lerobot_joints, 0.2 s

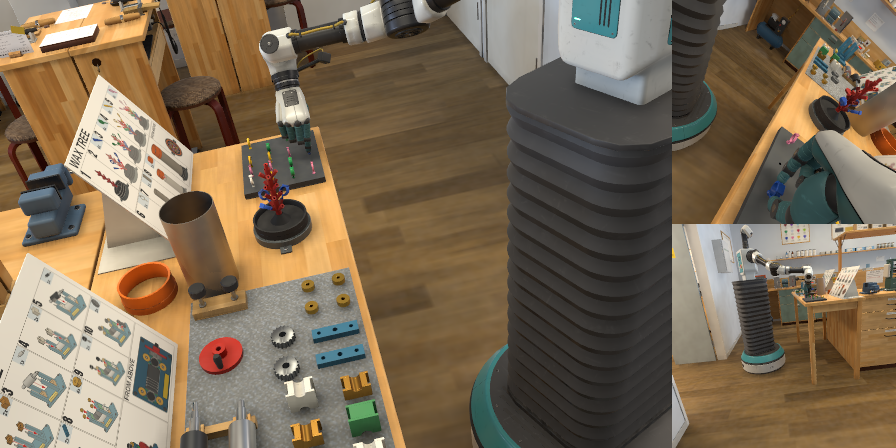R joints 18 59 50 91 -92 -100, 329 -594 894, -1 0 -100, 41 91 0, 7, tips 15 30 124, 16 61 125, 6 44 71, -10 40 63, -21 39 57. Torso joints 430. Base. Camera 881 629 1657, -34 -72 -60, -83 53 -16
{"j1.pos": 18.2, "j2.pos": 58.9, "j3.pos": 50.1, "j4.pos": 91.0, "j5.pos": -92.0, "j6.pos": -99.7, "grip.pos": 7, "thumb_x.pos": 15.1, "thumb_y.pos": 30.2, "thumb_z.pos": 124.2, "index_x.pos": 15.7, "index_y.pos": 60.9, "index_z.pos": 125.2, "middle_x.pos": 6.5, "middle_y.pos": 43.8, "middle_z.pos": 71.1, "ring_x.pos": -9.7, "ring_y.pos": 40.3, "ring_z.pos": 63.0, "little_x.pos": -20.9, "little_y.pos": 39.1, "little_z.pos": 56.8, "t1.pos": 430.3, "forward.pos": 0.0, "left.pos": 0.0, "turn_left.pos": 0.0}

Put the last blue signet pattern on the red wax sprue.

{"j1.pos": 16.7, "j2.pos": 60.1, "j3.pos": 52.2, "j4.pos": 92.7, "j5.pos": -91.6, "j6.pos": -98.4, "grip.pos": 0, "thumb_x.pos": 15.3, "thumb_y.pos": 35.1, "thumb_z.pos": 123.3, "index_x.pos": 16.4, "index_y.pos": 56.2, "index_z.pos": 124.0, "middle_x.pos": 6.5, "middle_y.pos": 43.8, "middle_z.pos": 68.1, "ring_x.pos": -9.7, "ring_y.pos": 41.3, "ring_z.pos": 61.0, "little_x.pos": -20.9, "little_y.pos": 40.1, "little_z.pos": 54.8, "t1.pos": 430.3, "forward.pos": -0.1, "left.pos": 0.0, "turn_left.pos": 0.0}
